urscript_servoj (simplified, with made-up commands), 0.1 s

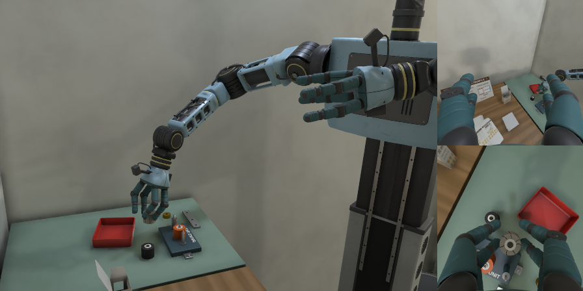R joints -29 73 2 94 71 -40 94, 419 -507 106, 40 1 -91, 1 -100 -1, 28, tips 18 -22 131, 19 22 131, -19 24 132, -19 -24 132. L joints 38 33 -33 138 -130 58 -71, 440 -23 512, 54 -81 -22, -83 -56 3, 112, tips 19 66 131, 19 -66 131, -19 -66 131, -19 66 131. Torso joints 845. Camera 1020 292 620, -72 -63 -30, -67 74 4
right: servoj([-0.5043, 1.2819, 0.0270, 1.6373, 1.2318, -0.6940, 1.6425])
right: rq_move(192)
right: set_thumb([0.018, -0.022, 0.131])
right: set_index([0.019, 0.022, 0.131])
right: set_middle([-0.019, 0.024, 0.132])
right: set_ring([-0.019, -0.024, 0.132])
left: servoj([0.6719, 0.5818, -0.5764, 2.4080, -2.2750, 1.0191, -1.2468])
left: rq_move(0)
left: set_thumb([0.019, 0.066, 0.131])
left: set_index([0.019, -0.066, 0.131])
left: set_middle([-0.019, -0.066, 0.131])
left: set_ring([-0.019, 0.066, 0.131])
set_torso([0.845])

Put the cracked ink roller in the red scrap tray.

right: servoj([-0.1346, 1.1364, -0.1572, 1.4009, 1.0268, -0.8218, 1.9095])
right: rq_move(191)
right: set_middle([-0.019, 0.019, 0.130])
right: set_ring([-0.019, -0.018, 0.130])
